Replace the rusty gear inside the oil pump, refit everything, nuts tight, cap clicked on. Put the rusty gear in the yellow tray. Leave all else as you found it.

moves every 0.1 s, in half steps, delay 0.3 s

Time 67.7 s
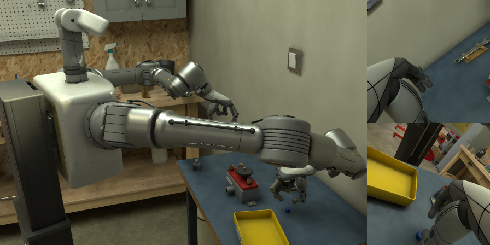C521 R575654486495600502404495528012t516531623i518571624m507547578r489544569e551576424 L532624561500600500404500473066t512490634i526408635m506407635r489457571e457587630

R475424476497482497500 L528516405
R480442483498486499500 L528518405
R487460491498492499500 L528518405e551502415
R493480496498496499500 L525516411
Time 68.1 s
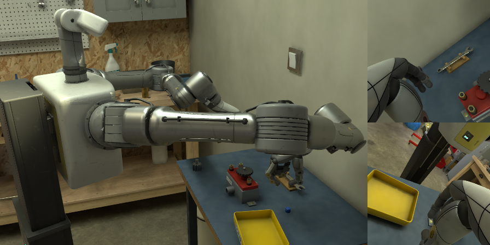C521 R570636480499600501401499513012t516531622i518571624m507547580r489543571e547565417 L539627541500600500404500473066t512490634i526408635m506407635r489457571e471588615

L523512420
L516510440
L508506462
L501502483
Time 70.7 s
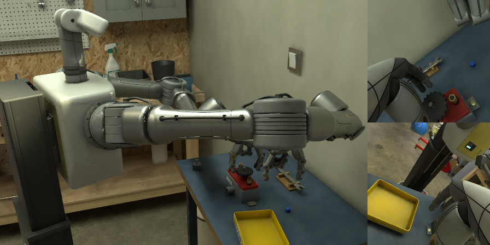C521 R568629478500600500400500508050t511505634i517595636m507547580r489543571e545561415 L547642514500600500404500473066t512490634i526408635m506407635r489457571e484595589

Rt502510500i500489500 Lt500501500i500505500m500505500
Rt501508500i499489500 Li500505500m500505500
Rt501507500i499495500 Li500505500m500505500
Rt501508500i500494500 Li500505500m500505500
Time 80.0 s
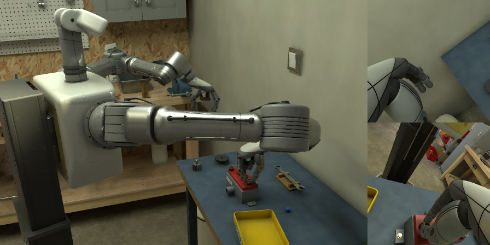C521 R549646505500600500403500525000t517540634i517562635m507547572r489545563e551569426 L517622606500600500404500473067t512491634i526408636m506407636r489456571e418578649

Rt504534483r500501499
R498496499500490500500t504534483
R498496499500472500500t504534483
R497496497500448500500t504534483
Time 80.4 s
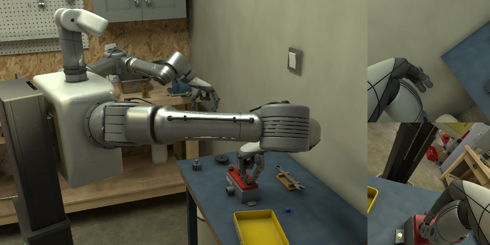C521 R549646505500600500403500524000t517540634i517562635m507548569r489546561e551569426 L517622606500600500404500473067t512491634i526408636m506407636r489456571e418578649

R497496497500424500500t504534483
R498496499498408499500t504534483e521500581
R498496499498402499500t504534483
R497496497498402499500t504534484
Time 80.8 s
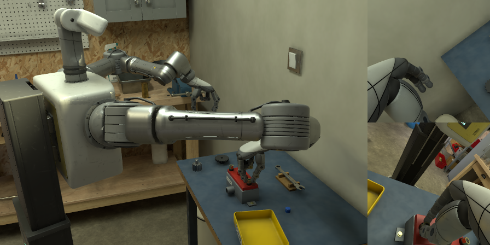C521 R549646505499600501400499498000t517540634i517562635m507549568r489546560e554570434 L517622606500600500404500473067t512491634i526408636m506407636r489456571e418578649

R497496497498404499500t504534483
R497496497498404499500t504534483e505484559
R497496497498404499500t504534483
R498496499498424499500t502518493i503482493 L498496499
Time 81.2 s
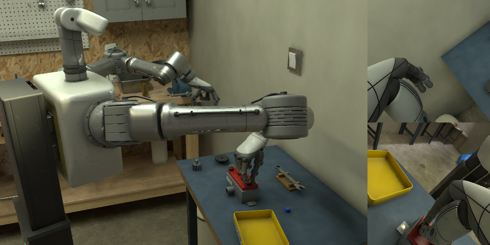C521 R549646505499600501424500435000t517540634i517562635m507549568r489546560e556569447 L517622606500600500404500473067t512491634i526408636m506407636r489456571e418577649

R500496497500462500500t500501500i500501500
Rt500499500
Ri500501500
R498498499500528497500t500501499
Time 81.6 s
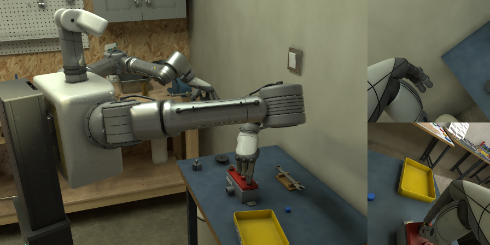C521 R549646505499600500474500403000t517539634i517562635m507549568r489546560e556565453 L517622606500600500404500473067t512491634i526408636m506407636r489456571e419578649

R497500500498572499500t500501500i500501500e500514484
R498500499500604500500t499497499i499505499m500500501r500500501
R500500497502614501500t499494500i499507500m500500502r500498505
R498498496502616501500i499507500m500499508r501497507
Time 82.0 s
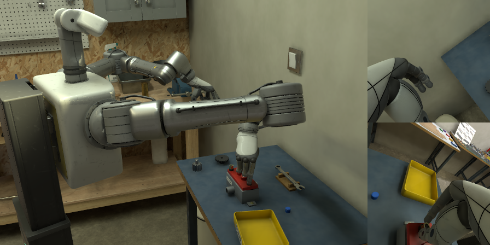C521 R549646505500600500469500405004t516536634i517564635m507549568r489546560e556566453 L517621606500600500404500473067t512491634i526408636m506407636r489456571e419578649

R497498497502618501500t500498500i500502500m500499505r500498507
R497498500502618501500i500498500m500499507r500499506e480502412
R498498499502618501500m500500506
R498498499501618498500t501504500
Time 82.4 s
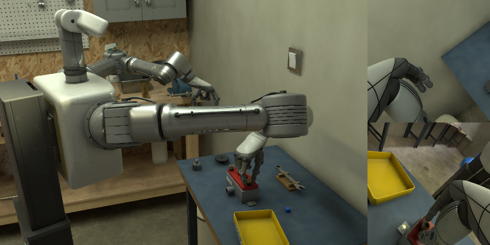C521 R549646505500600499411500453012t515532634i516571635m507548571r489544565e555569442 L518622606500600500404500473067t512491634i526408636m506407636r489456571e418578649

R497498497501618498500i500496500r500500501
R497498497503592500500i500496500
R497496500504548501500t501503500i501495500
Rt501503500i501495500
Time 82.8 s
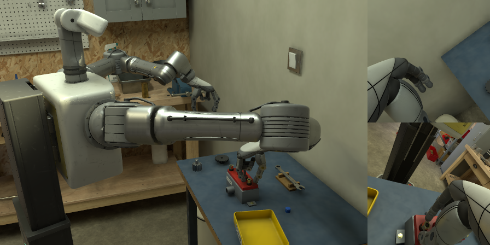C521 R549646505500600499406501535010t516533634i516569635m507547579r489543571e550568424 L517622606500600500404500473067t512491634i526408636m506407636r489456571e418578649

R499498502502502501500i500501500
Rt500503501i499501500
R498498499500476500500t500505499i501492498
R496498499501430498500t501516494i503480493m500500497r500501497e530512560
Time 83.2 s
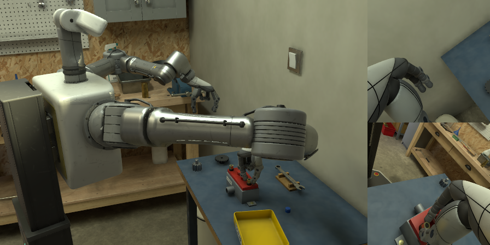C521 R549646505500600500428500570003t516537634i517565636m507547580r489543571e545567414 L517621606500600500404500473067t512491634i526408636m506407636r489456571e419578649

R496500502501396498500t502523489i505472488r500500497
R499500502498384499500t502520491i504477490m500500496r500500497
R499498502498384499500t502519493i504479492m500500497r500500497
R497496500498384499500t502518494i504480493m500500497r500500497
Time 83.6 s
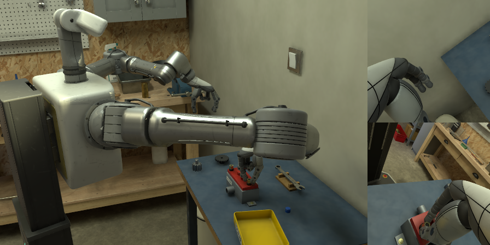C521 R549646504500600501410499544000t517539634i517563635m507547578r489544569e550569423 L517621605500600500404500473067t512491634i526408636m506407636r489456571e419578649

R497498500498384499500t501517494i503481493m500500497r500500497e521494596
R498498499497382497500t502517494i501482493m500500497r500501497
R498498499497382497500t502517494i501483493m500500497r500501497
R497498500498384499500t502517494i503484494m500500497r500501497
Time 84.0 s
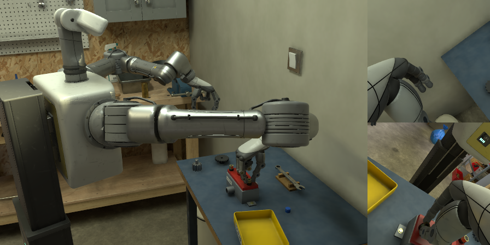C521 R549646505499600502404500473000t517539634i520562636m507548574r489544566e554570437 L517622606500600500404500473067t512491634i526408636m506407636r489456571e419578649

R497498500498410499500t501509497i501492497m500500499r500500499
R498498499500454497500t500501500i501500500m500500502r500499502
R498500499500512497500t500499500i500501500e500498503
R497500497498568499500
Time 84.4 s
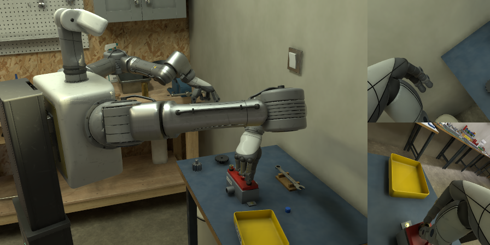C521 R549646505499600501464500407000t517538634i517562635m507548570r489545562e557566453 L517622606500600500404500473067t512491634i526408636m506407636r489456571e419578649

R498500499500604500500t500499500
R500500497500616500500i500501500
R500498497500618500500t499496499i499505499e492516433
R498498499502618501500t499495499i499505499m500499503r500500503 L497498497
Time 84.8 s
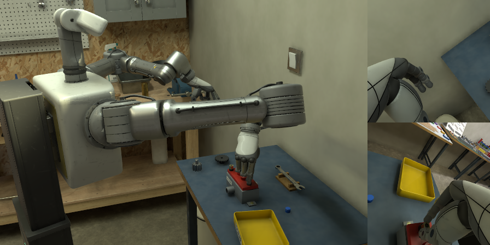C521 R549646505500600500447500415004t516536634i517564636m507548572r489544564e556568449 L517622606500600500404500473067t512491634i526408636m506407636r489456571e418578649

R498498499503618500500t500497500m499499505r500500505
R497498497503618500500m499500506r500500505
R497498497503618500500t500503501i500498501m499500505r500500504e465488405
R497498497502618501500t501504500m500500503
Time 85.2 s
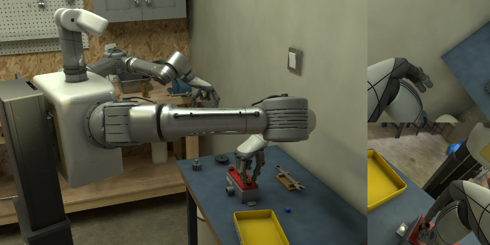C521 R549646505500600499401500483010t516532633i517569635m507547574r489544566e554570433 L517622606500600500404500473067t512491634i526408636m506407636r489456571e418578649

R497496500502594501500t501505500i500496500
R497496500503550500500t501504500i501494500
Rt501504500i501494500
Rt501504500i501494500
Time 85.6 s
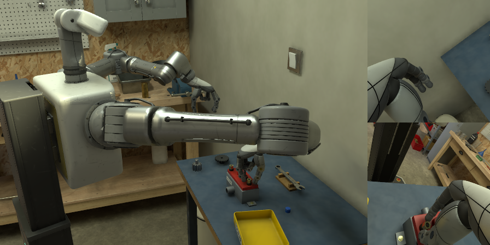C521 R549646505500600499415501553007t516534634i517569636m507547580r489544571e548568419 L517622605500600500404500473067t512491634i526408636m506407636r489456571e418578649

R498500499500474500500t500501500i500497499
R498500499500430500500t501507498i501491497m500500499r500500499
R497500500500396500500t501512495i502484494m500500496r500500497
R499498502500384500500t501516494i503481493e541514603
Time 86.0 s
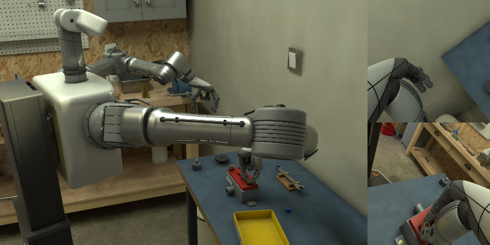C521 R549646505500600500428500569001t516538635i517564637m507547580r489544571e546567415 L517622606500600500404500473067t512491634i526408636m506407636r489456571e419578649

R499498502500382500500t501516494m500500496r500500497
R497496500498382499500t501516495i503481493m500500497r500500497
R497496500498382499500t501516495m500500497r500500497
R497498500497384497500t501516494i503482493m500500497r500501497e514488588
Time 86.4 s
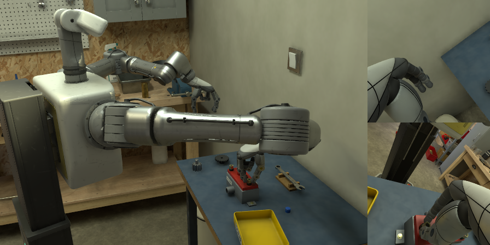C521 R549646504500600501401499515000t517539634i517563636m507547577r489544568e552570428 L518622606500600500404500473067t512491634i526408636m506407636r489456571e419578649

R497498500497384497500t501517494m500500497r500501497
R497496500500382497500t501517494m500500497r500501497
R497496500498406499500t501509497i502491497m500500499r500500499e501470545
R497498500498452499500t500501500i500501500m500500502r500499502
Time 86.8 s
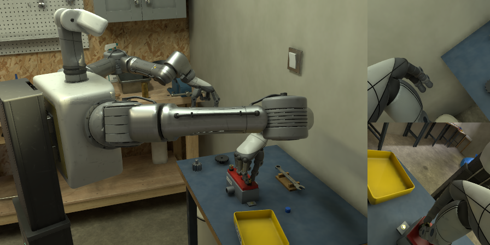C521 R549646505499600501430500429000t517538634i517562636m507547573r489544564e556568449 L517622606500600500404500473067t512491634i526408636m506407636r489456571e419578649

R498498499498512499500t500499500
R497498497498568499500
R500498497500604500500t500499500i499500500
R500500497500616500500i500501500e496516446
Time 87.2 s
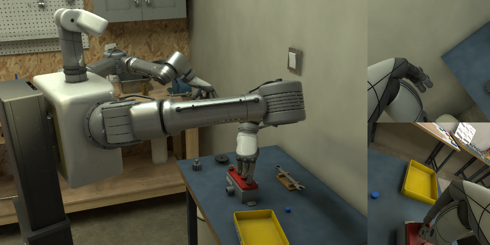C521 R549646505499600500475500403001t516538634i517563636m507547572r489544563e556564454 L517621606500600500404500473067t512491634i526408636m506407636r489456571e419578649

R498500499500618500500t499496499i499505499
R498498499500618500500t499495499i499506499m500500502r500500503
R498498499503616500500t499496500r500500505
R497498497503616500500i500502500m500500502r500500505
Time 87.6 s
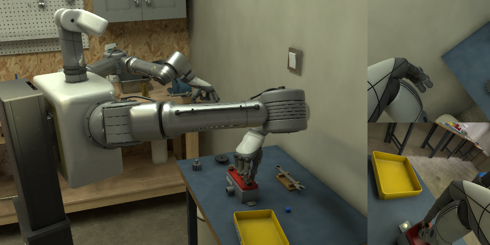C521 R549646505500600500423500436004t516536634i517565636m507547574r489544565e556567446 L517622606500600500404500473067t512491634i526408636m506407636r489456571e418578649

R497498497503618500500t500503500i500497500m500500505r500500504
R498498499503618500500t501505500e460480405
R498496499503594500500i500496500
R498496499503548500500t500504500i500496500
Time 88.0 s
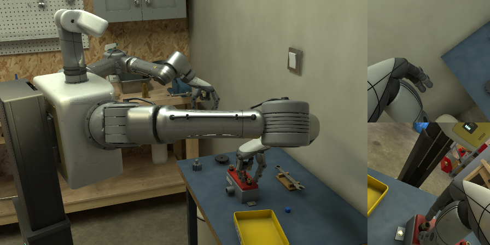C521 R549646505500600499403500524012t515531634i516570635m507547576r489544570e550568424 L517622606500600500404500473067t512491634i526408636m506407636r489456571e418578649

R497498500502514501500t500503500i500496500
Rt500503500i500498500
Rt501503500i500501500
R497498500501474498500t500501499i500497499
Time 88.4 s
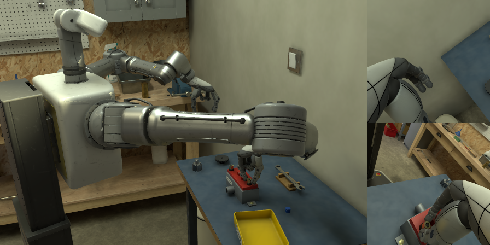C521 R549646504500600500428500570004t516537634i517566635m507547580r489544571e545565414 L517621605500600500404500473067t512491634i526408636m506407636r489456571e419578649

R496498499501430498500t501507497i502490497m500500498r500500498
R497498500500396500500t501513496i503483495m500500496r500500497
R499498502498386499500t501515495i503482494r500500497
R499498502498384499500t501515495i502484494m500500497r500500497
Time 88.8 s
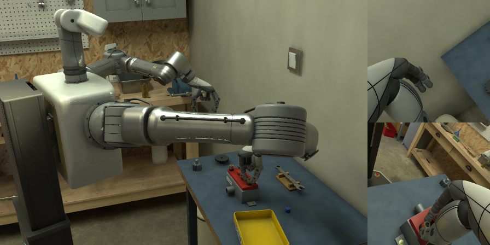C521 R549646504500600500420500560002t517538634i517565635m507547580r489544571e548567419 L517621605500600500404500473067t512491634i526408636m506407636r489456571e419578649

R499498502498382499500t501515495m500500497r500500497e529502605
R497498500498382499500t501515495m500500497r500500497
R497498500498382499500t501515495m500500497r500501497
R497498500498382499500t501515495m500500497r500501497
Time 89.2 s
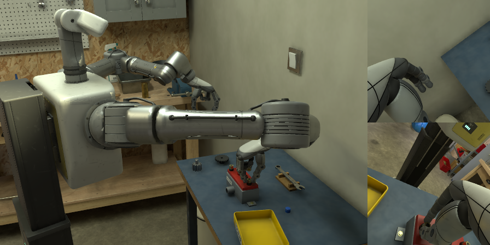C521 R549646504500600501400500494000t517539634i517563635m507548576r489544568e553569432 L518622606500600500404500473067t512491634i526408636m506407636r489456571e419578649

R496498502497382497500t501515495m500500497r500501497e504478569
R497498500497408497500t500508498i501492498m500500499r500500499
R497496500498452499500t500501500i500500501m500500502r500499502
R497498497498512499500t500499500i500501500
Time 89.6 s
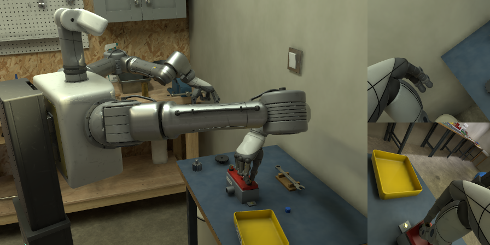C521 R549646504499600501438500422000t517539634i517563635m507548572r489545564e556567448 L517622606500600500404500473067t512491634i526408636m506407636r489456571e419578649

R497500497498568499500
R498500499500602500500t500499500i500500499
R500498497500616500500i500501500e496516446
R498498496500618500500t499497500i499504500
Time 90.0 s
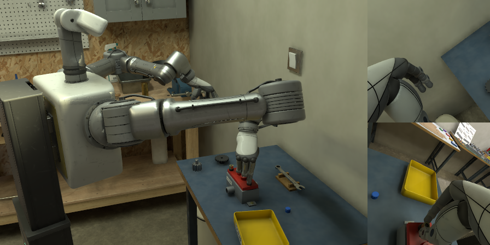C521 R549646505499600500469500405003t516537634i517564636m507548573r489544564e556565453 L517622606500600500404500473067t512491634i526408636m506407636r489456571e419578649

R500498497501618498500t499497499
R498498499503616500500
R498498499503616500500t500498500i500501500m500500502r500500503
R498498499502618501500t500503501i500497500m499499507r500500507
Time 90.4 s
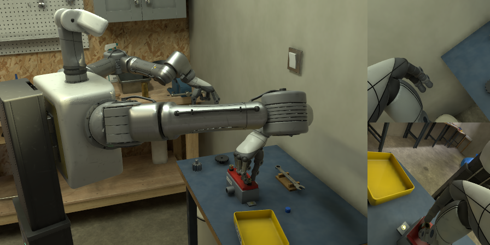C521 R549646505500600499407500463007t516535634i517567635m507548573r489544565e555568438 L517622606500600500404500473067t512491634i526408636m506407636r489456571e418578649

R498498499502618501500i500496500e459484403
R497498497503594500500t501505500i501495500
R497496497503550500500t501505500i500499500r500500501
Rt501505500i500501500
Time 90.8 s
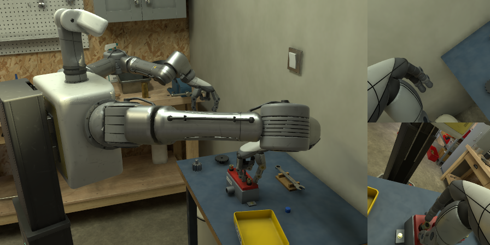C521 R549646505500600499406500534008t516533634i516568635m507547576r489544568e550568424 L517622606500600500404500473067t512491634i526408636m506407636r489456571e418578649

Rt501505500
R499500502501474498500t500505498i501492498m500500499r500500499
R497498500501430498500t501511496i502486496m500500496r500500497
R496498502500396500500t501516493i503481493
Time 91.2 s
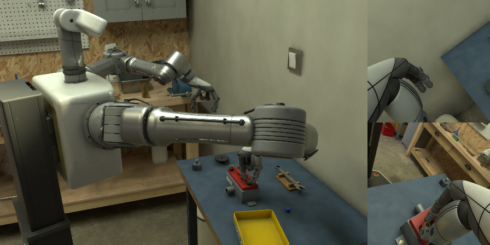C521 R549646504499600500429500570002t517539635i517566636m506547580r489544572e545566414 L517622606500600500404500473067t512491634i526408636m506407636r489456571e419578649

R497498503500384500500t501516494m500500497r500500497e541512603
R497498500498382499500t502517494i503483494m500500497r500500497
R497498500498382499500t502517494m500500497r500500497
R497498500498382499500t502516494m500500497r500500497
